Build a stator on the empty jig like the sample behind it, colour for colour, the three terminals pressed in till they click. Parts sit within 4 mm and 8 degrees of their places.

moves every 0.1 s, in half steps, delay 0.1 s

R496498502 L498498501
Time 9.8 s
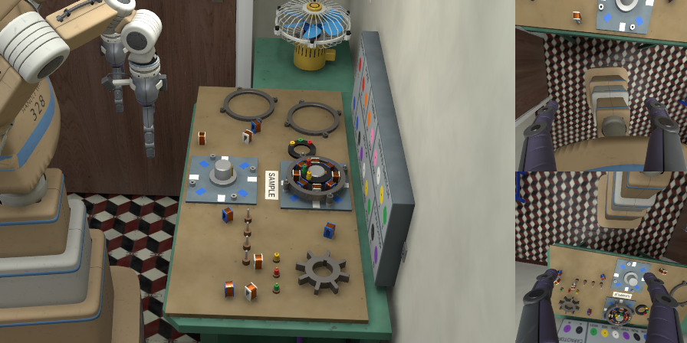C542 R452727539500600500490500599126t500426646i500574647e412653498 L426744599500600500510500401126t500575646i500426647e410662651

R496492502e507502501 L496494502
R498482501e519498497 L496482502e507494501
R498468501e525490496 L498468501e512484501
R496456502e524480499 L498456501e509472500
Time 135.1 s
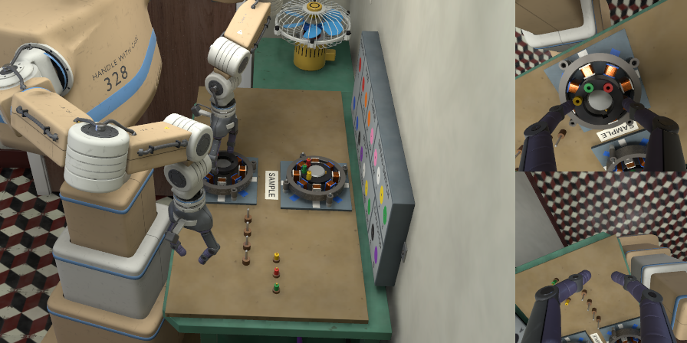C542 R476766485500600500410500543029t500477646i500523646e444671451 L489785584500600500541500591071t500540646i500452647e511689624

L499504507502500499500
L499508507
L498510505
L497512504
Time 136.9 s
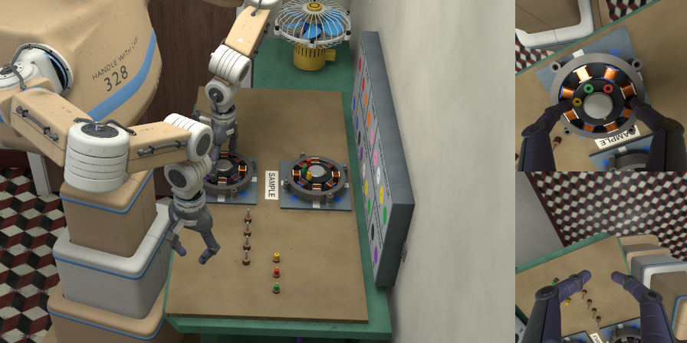C542 R476766485500600500410500543029t500477646i500523646e444671451 L489790584500600501541499591093t500553646i500443647e511693624

L499482503i500505500
L500458504
L513436518
L534422541
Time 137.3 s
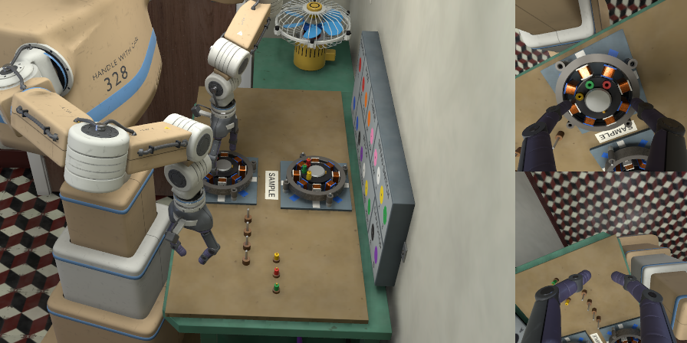C542 R476766485500600500410500543029t500477646i500523646e444671451 L490784585500600501541499591089t500553646i500447647e511690625

L552422563e512430586
L564434580e501424596
L572448585e492434600
L572462585
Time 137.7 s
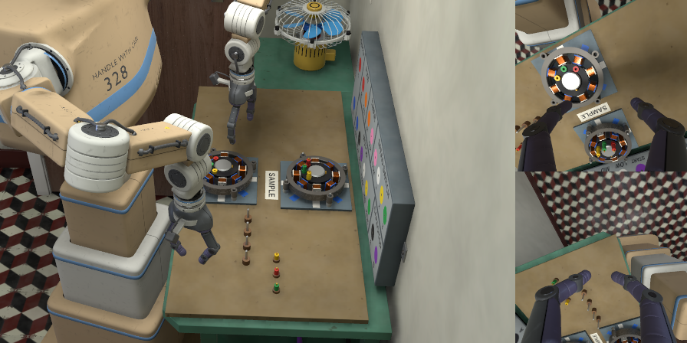C542 R476766486500600500410500543029t500477646i500523646e444671451 L502768599500600500541500591089t500553646i500448647e513675642

L563480576
L552498563500500500500
L534506541
L512504519
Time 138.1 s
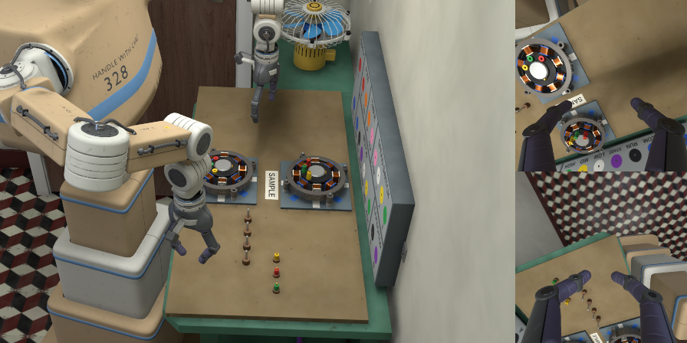C542 R476766486500600500410500543029t500477646i500523646e444671451 L515766615500600499541501591089t500553646i500448647e510671661

hold
hold
hold
hold
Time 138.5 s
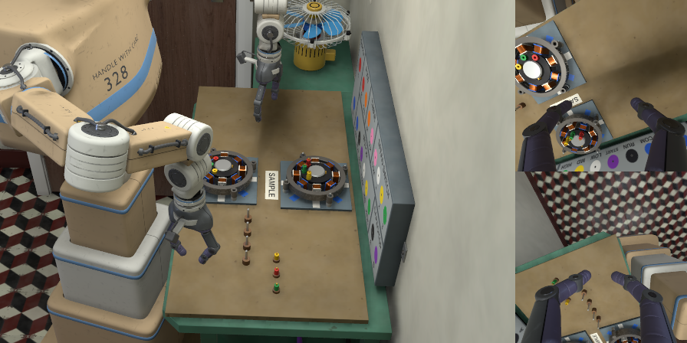C542 R476766486500600500410500543029t500477646i500523646e444671451 L516766616500600500541500591089t500553646i500448647e509671663

hold
L499496498
L498496496
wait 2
L496498502
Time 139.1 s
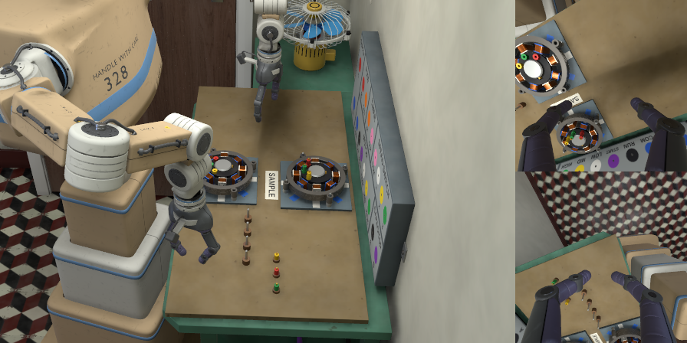C542 R476766486500600500410500543029t500477646i500523646e444671451 L516766615500600500541500591089t500553646i500448647e509671662

hold
B498502507
B494505519
B489508533
B485510545
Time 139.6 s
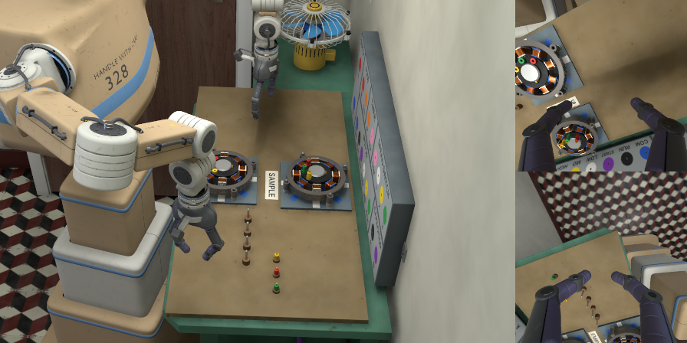C542 R479766489500600501408500539029t500477646i500523646e447671453 L513766620500600500537500593089t500553646i500448647e506671666

B482512556
B479514565
B477516571
B477516571
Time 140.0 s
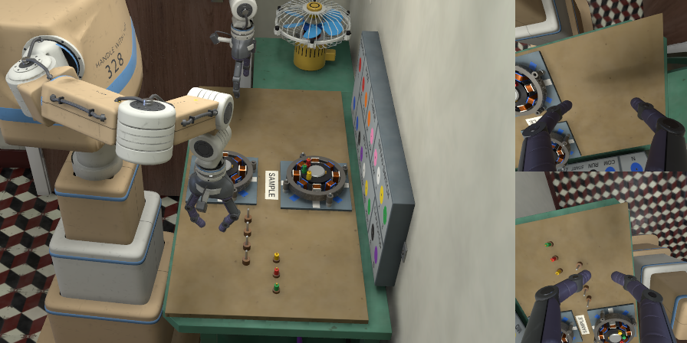C542 R486766510500600500402500522029t500477646i500523646e460671467 L497766646500600500520500598089t500553646i500448647e484671687

B477516572
B477516570
B479514563
B482512556
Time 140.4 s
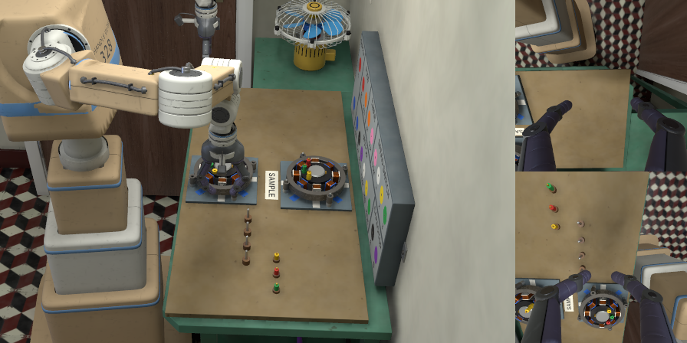C542 R490766537500600500400500501029t500477646i500523646e475671489 L472766671500600500498500600089t500553646i500448647e450671709

B485511547
B489508534
B493505520
hold
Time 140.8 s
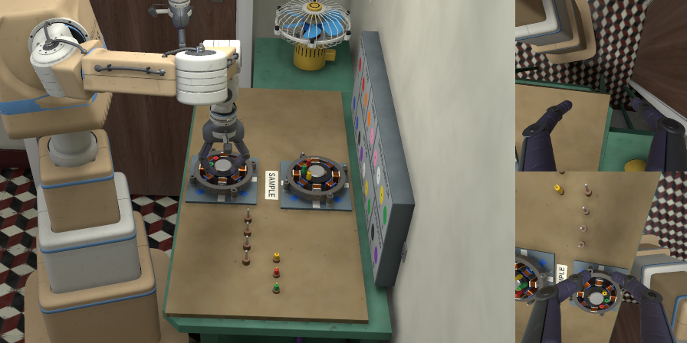C542 R490766553500600500401500488029t500477646i500523646e481671505 L455766683500600500486500599089t500553646i500448647e425671719

hold
hold
hold
hold
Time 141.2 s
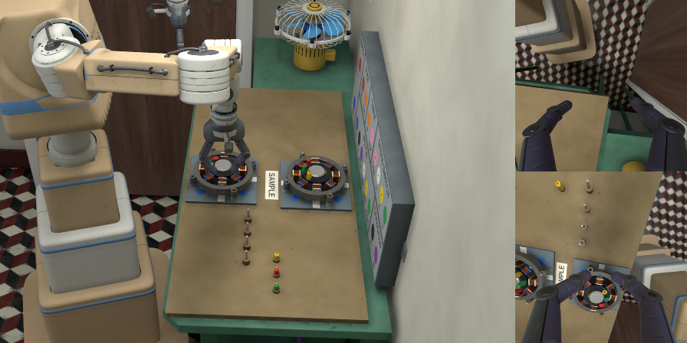C542 R490766553500600500401500488029t500477646i500523646e482671506 L454766683500600500485500599089t500553646i500448647e423671719

R512504480500508500500t500501501i500499501
R533516459500518500500t500504501i500496501
R546534441500528500500i500496500
R554550430499540498500t500505498i500494498
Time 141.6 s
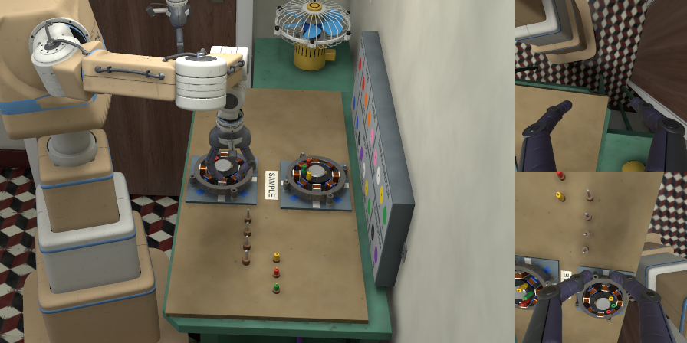C542 R495769547500600500400500497025t500479646i500521647e481672503 L454766684500600500485500599089t500553646i500448647e423671719

R545562442499540498500t500515494i500479492
R531568460499534498500t500506498i500493498
R516560479499524498500t500510497i500486495
R504546491499514498500t500492503i500510504
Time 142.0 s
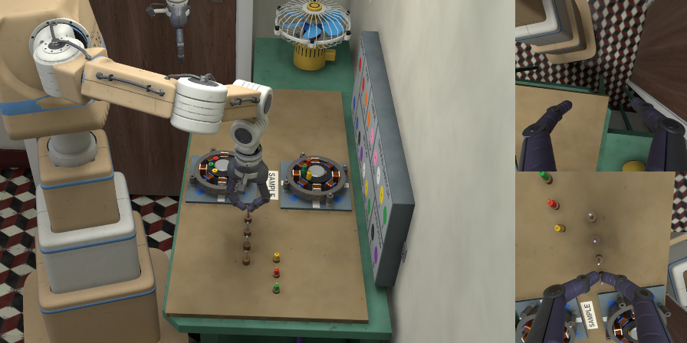C542 R504783536499600500403499524002t500489643i500508643e480681499 L454766683500600500485500599089t500553646i500448647e423671719

R499524498
Rt500492503
hold
hold
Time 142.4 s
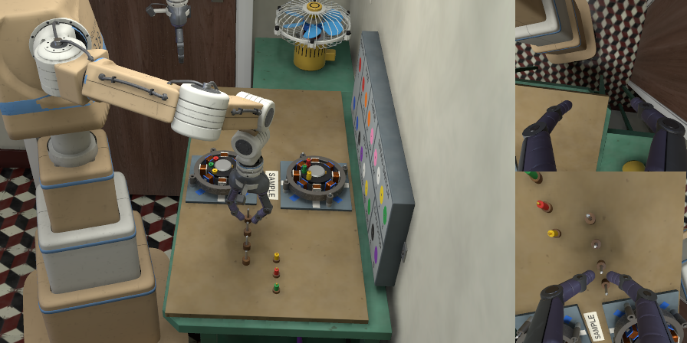C542 R505788535500600499404500528017t500482646i500516646e480686500 L454766683500600500485500599089t500553646i500448647e423671719

hold
hold
R499496503
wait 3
R496510500
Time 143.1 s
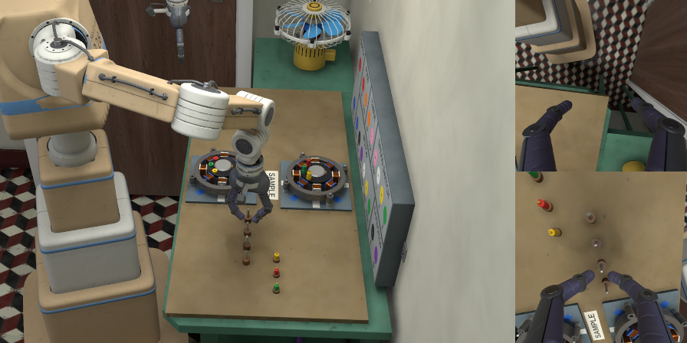C542 R505788536500600500404500528018t500482646i500517646e480686500 L454766683500600500485500599089t500553646i500448647e423671719

R496520500
R496520500
R496514500
R496506502
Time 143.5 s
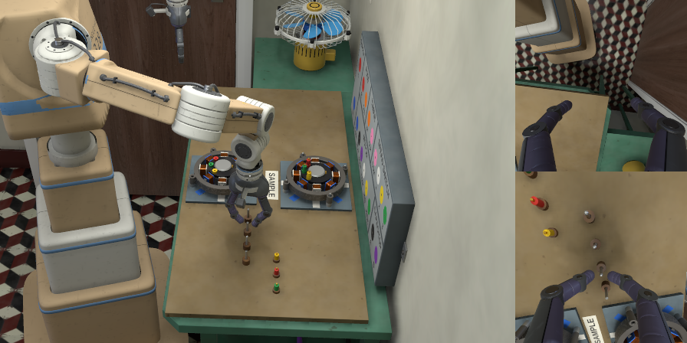C542 R505792535500600499404500528018t500482646i500517646e481688501 L454766683500600500485500599089t500553646i500448647e423671719

R498500501
R498498501502502499500
R497498499
R497498499500500500500
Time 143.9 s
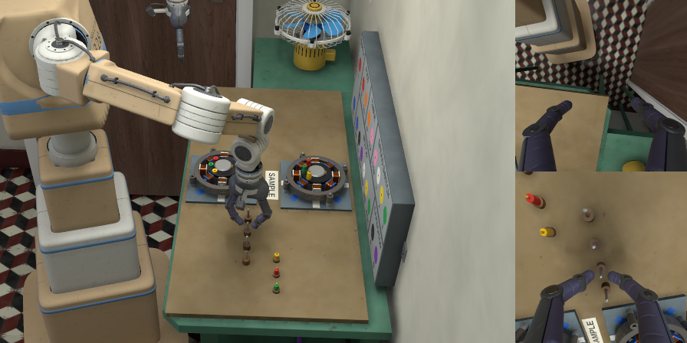C542 R505793536500600500404500528018t500482646i500517646e480689501 L454766684500600500485500599089t500553646i500448647e423671719

hold
Rt500505500i500496500
R497496499
Rt500505500i500496500
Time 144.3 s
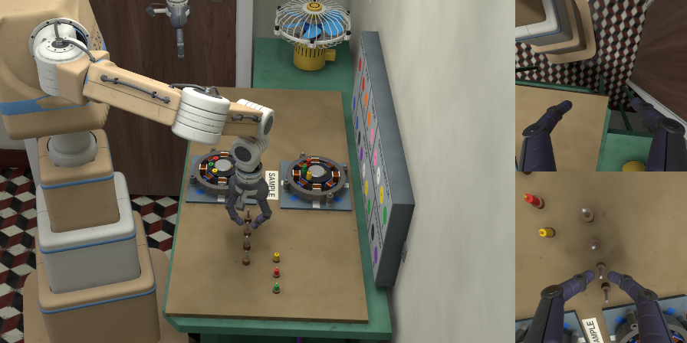C542 R505793536500600500404500528017t500483646i500517646e480689501 L454766683500600500485500599089t500553646i500448647e423671719

Rt500505500i500496500
Rt500505500i500496500
Rt500505500i500496500
Rt500505500i500495500
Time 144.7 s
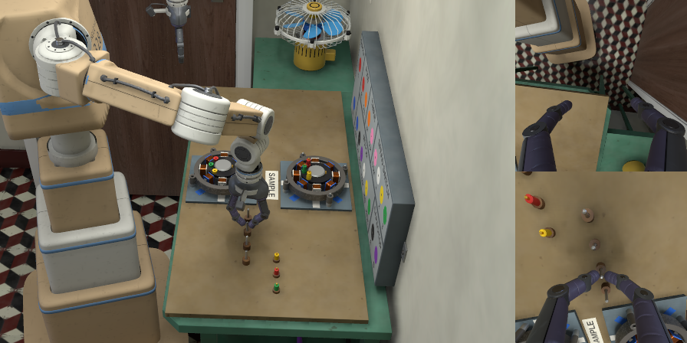C542 R505793536500600500404500528005t500490646i500512646e480689501 L454766683500600500485500599089t500553646i500448647e423671719

Rt500502499i500497499
Rt500504497i500492496
Rt500505497
Rt500507498i500492497
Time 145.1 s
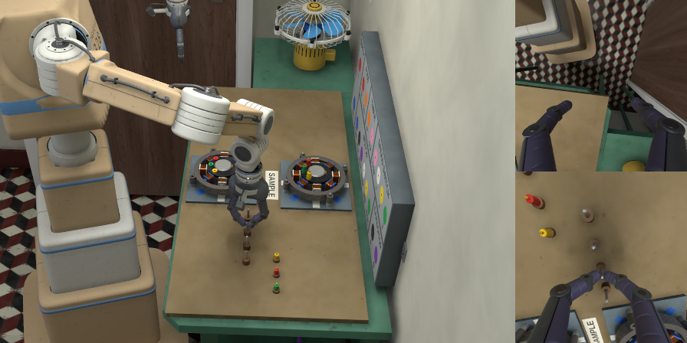C542 R505793536500600500404500528002t500492646i500510647e480689501 L454766683500600500485500599089t500553646i500448647e423671719

R498494501
R498488501e503490505
R497486499i500491496
R496486500
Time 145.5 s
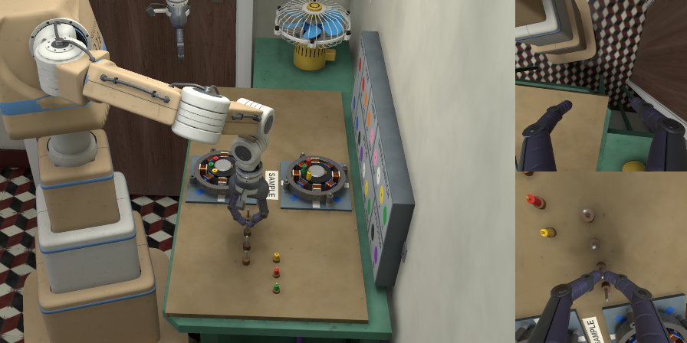C542 R505792536500600500404500528001t500493646i500510647e481688501 L454766683500600500485500599089t500553646i500448647e423671719

hold
hold
hold
hold
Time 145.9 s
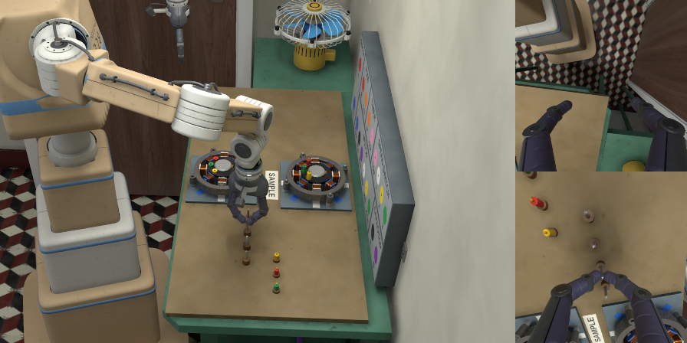C542 R505791536500600500404500528001t500493647i500510647e480687500 L454766683500600500485500599089t500553646i500448647e423671719

hold
R497498499
hold
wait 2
R497492499
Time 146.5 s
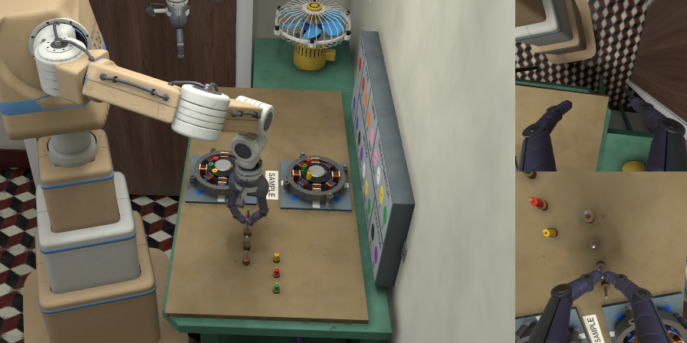C542 R505791536500600500404500528001t500493647i500510646e480687500 L454766683500600500485500599089t500553646i500448647e423671719

R497484499
R498478501
R497474504
R493464513500492500500
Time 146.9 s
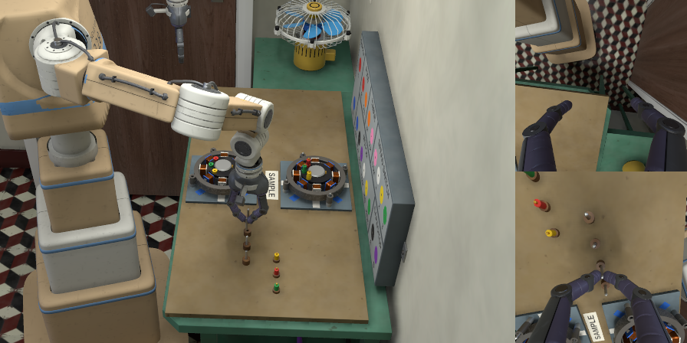C542 R505788535500600500404500528001t500493647i500510646e480685500 L454766683500600500485500599089t500553646i500448647e423671719

R489456528500484500500
R485460546500476500500
R480466562500466500500
R476476568498462501500
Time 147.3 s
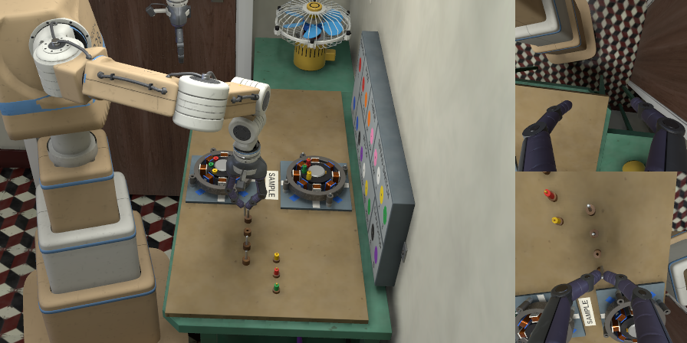C542 R503781541500600500402500518001t500493647i500510646e481681501 L454766683500600500485500599089t500553646i500448647e423671719

R476484568500464500500
R478492567500466500500e515490562
R478500567500466500500
R482514549500474500500
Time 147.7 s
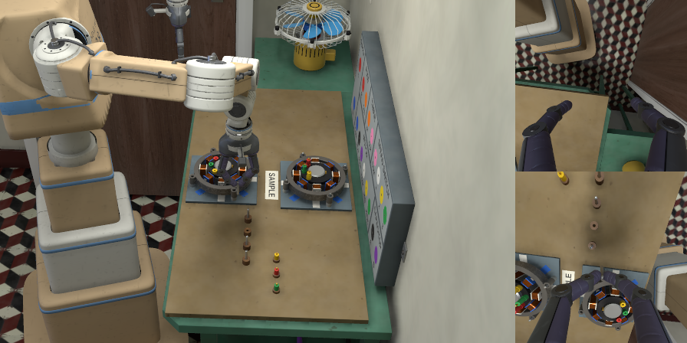C542 R498777556500600500401500490001t500493647i500510646e485678513 L454766684500600500485500599089t500553646i500448647e423671719

R488524530500484500500
R493516513
hold
hold
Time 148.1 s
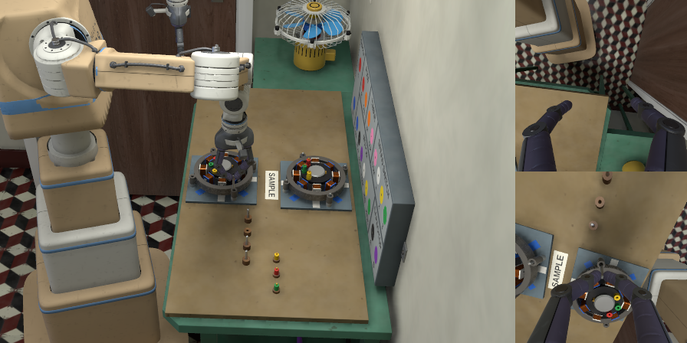C542 R496781564500600499403500476001t500493647i500510646e486681521 L454766684500600500485500599089t500553646i500448647e423671719

R499498498502500499500
hold
hold
R501500497501500502500
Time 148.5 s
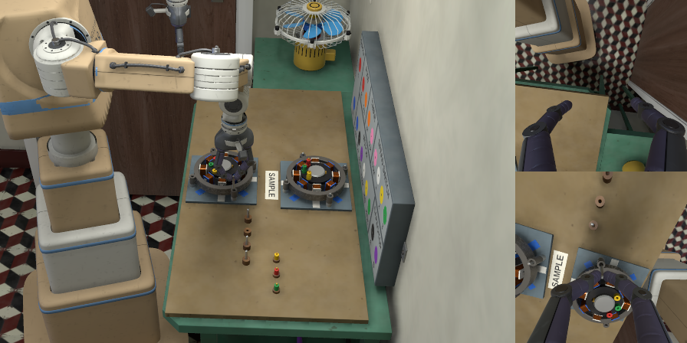C542 R496781564500600500403500476001t500493647i500510646e486681521 L454766684500600500485500599089t500553646i500448647e423671719

R503504496502500504500
R501508497
R499512498
R497514499
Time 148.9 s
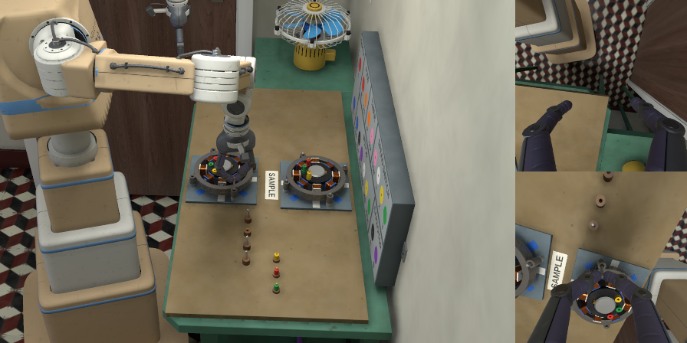C542 R497783564499600501403499476001t500493647i500510646e486682520 L454766684500600500485500599089t500553646i500448647e423671719

R496516500t500506497i500492497
R498518501
R498518501500500500500
R497514499
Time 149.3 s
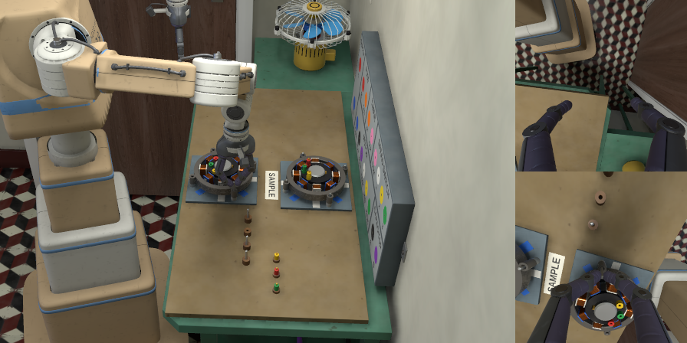C542 R497787564499600501403499476001t500493646i500510647e486685521 L454766684500600500485500599089t500553646i500448647e423671719

R497510499
R497506499
hold
hold
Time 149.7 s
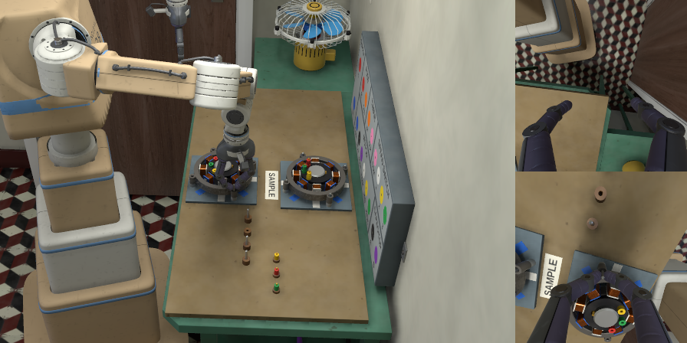C542 R497790564498600501403499476001t500493646i500511647e486687522 L454766684500600500485500599089t500553646i500448647e423671719

Rt500504498i500494498
Rt500501499i500498499
Rt500499500i500501500
Rt500497500i500503500
Rt500495500i500505500
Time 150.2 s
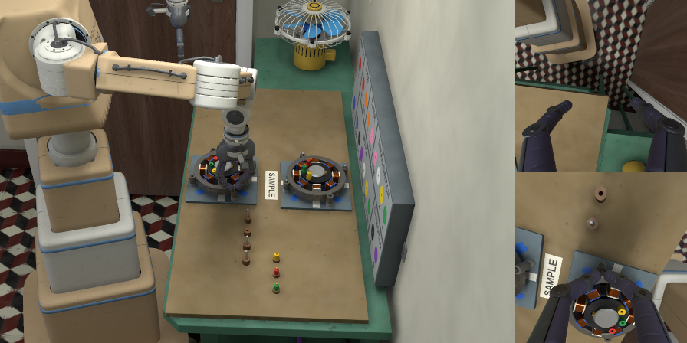C542 R497790564498600501403499476002t500492646i500511646e486687522 L454766684500600500485500599089t500553646i500448647e423671719

Rt500490500i500509500
Rt500492500i500505500
Rt500496500i500502500
R499494498
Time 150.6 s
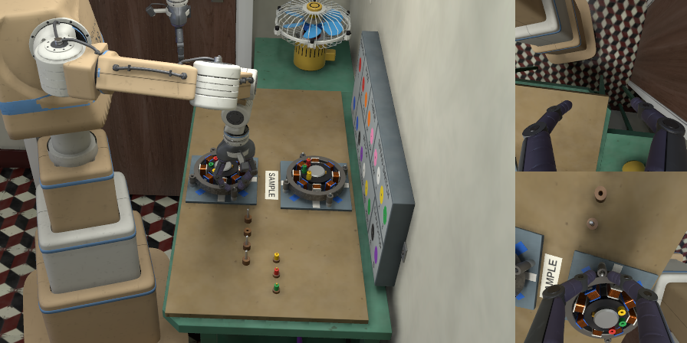C542 R497790564498600501403499476018t500483646i500518646e486687522 L454766684500600500485500599089t500553646i500448647e423671719

R501478493500504500500
R505464484500508500500
R518466460499518498500
R528476439499526498500
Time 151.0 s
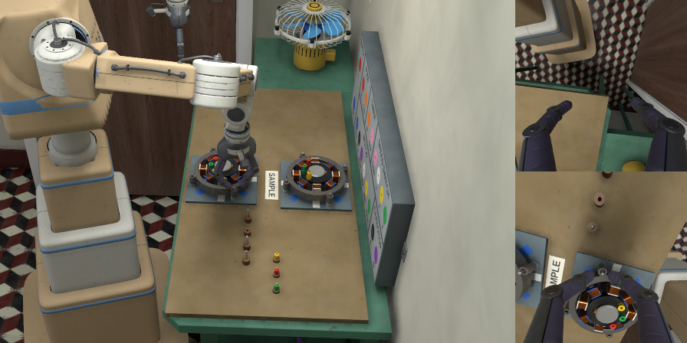C542 R497786563499600501402499479019t500482646i500518646e486684520 L454766684500600500485500599089t500553646i500448647e423671719

R531492433499526498500
R526508440499524498500
R516520461500516500500
R508522480500508500500
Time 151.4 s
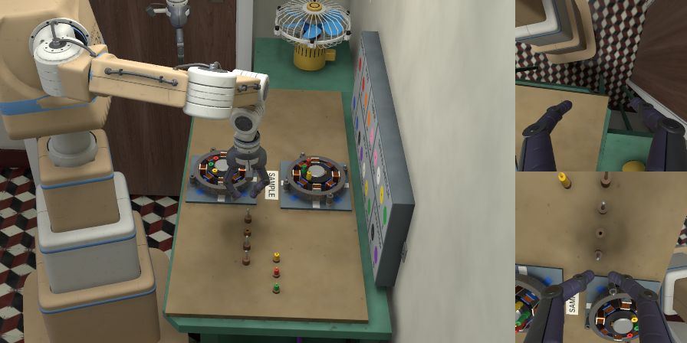C542 R504784549500600500400500498019t500482646i500518646e484683510 L454766683500600500485500599089t500553646i500448647e423671719

R503514492499504498500
hold
hold
hold
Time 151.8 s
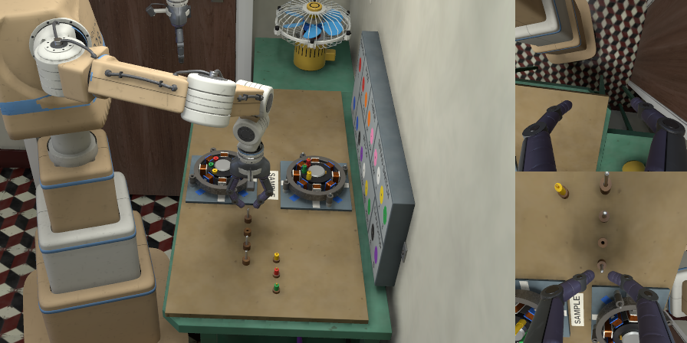C542 R505788547500600500400500502019t500482646i500518646e483686509 L454766684500600500485500599089t500553646i500448647e423671719

R497510499
R496522500
R496520500
R497514499
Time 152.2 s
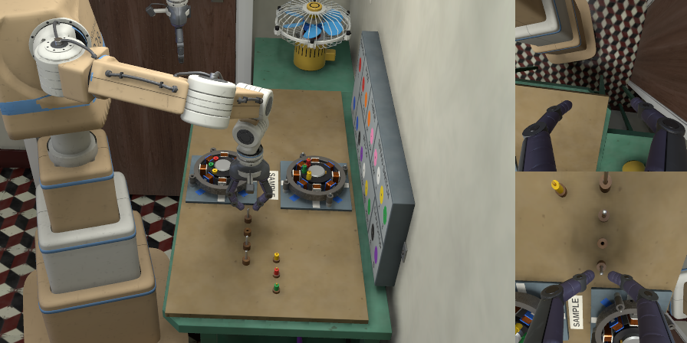C542 R505791547500600500400500502019t500482646i500518646e484687509 L454766684500600500485500599089t500553646i500448647e423671719

hold
R497500499
hold
hold
Rt500505500i500495500
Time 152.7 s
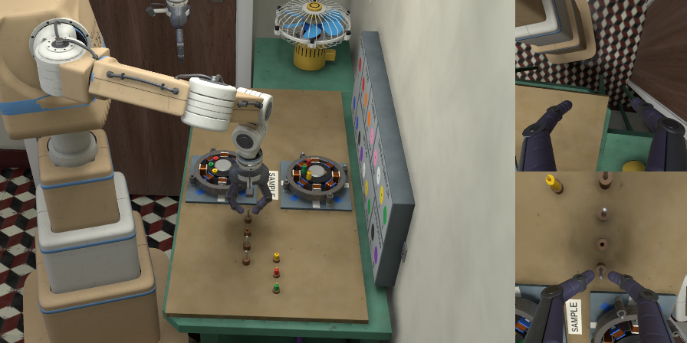C542 R505793547500600500400500502019t500482646i500518646e484689510 L454766684500600500485500599089t500553646i500448647e423671719

hold
Rt500505500i500495500
Rt500505500i500495500
Rt500505500i500495500
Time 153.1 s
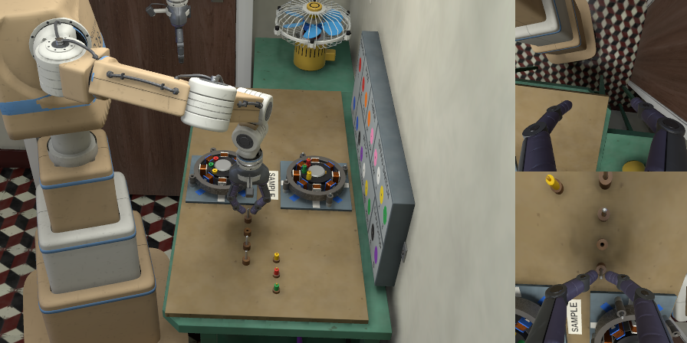C542 R505793547500600500400500502008t500488646i500513646e484689510 L454766684500600500485500599089t500553646i500448647e423671719

Rt500505500i500495500
Ri500498500
Rt500503498i500495498
Rt500505497i500491496
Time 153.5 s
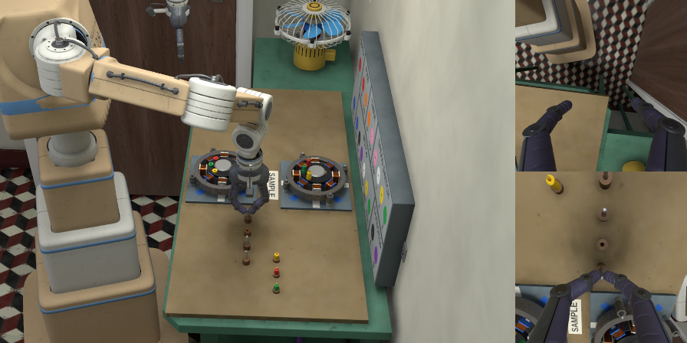C542 R505793547500600500400500502002t500491647i500510647e484689510 L454766684500600500485500599089t500553646i500448647e423671719

hold
R498496501t500506497i500491496
R498492501t500506498
R497488499
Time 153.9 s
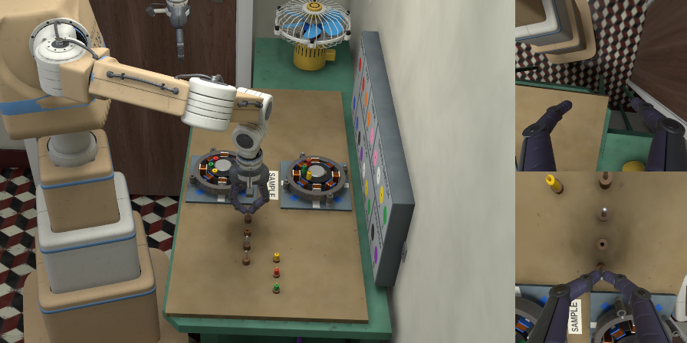C542 R505793547500600500400500502001t500492646i500509646e484689510 L454766684500600500485500599089t500553646i500448647e423671719

R497486499e503488505
R498488501
hold
R497496499
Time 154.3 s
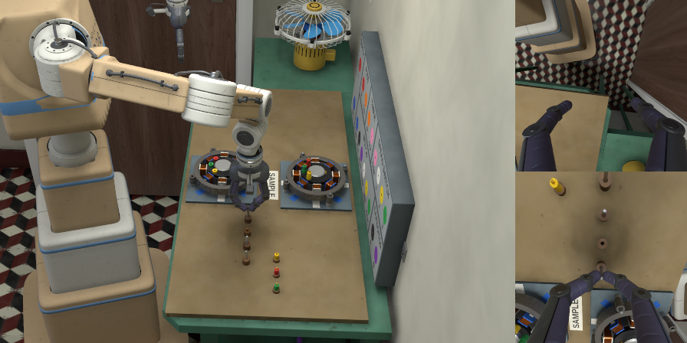C542 R505791547500600500400500502001t500492646i500509646e484687510 L454766684500600500485500599089t500553646i500448647e423671719

hold
hold
R497492499
R497484499
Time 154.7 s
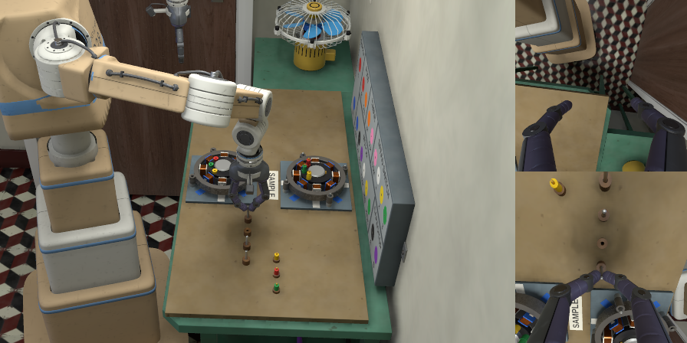C542 R505791547500600500400500502001t500492646i500509646e484687510 L454766684500600500485500599089t500553646i500448647e423671719

R497478499
R496476502
R497468513500498500500
R500462527498496501500
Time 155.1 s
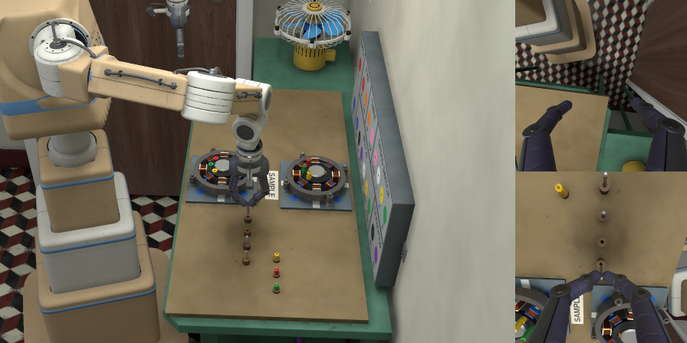C542 R505786547500600500400500502001t500492646i500509646e484684509 L454766684500600500485500599089t500553646i500448647e423671719

R503464555498492501500
R504468579500488500500
R503474590500484500500
R502482593500482500500
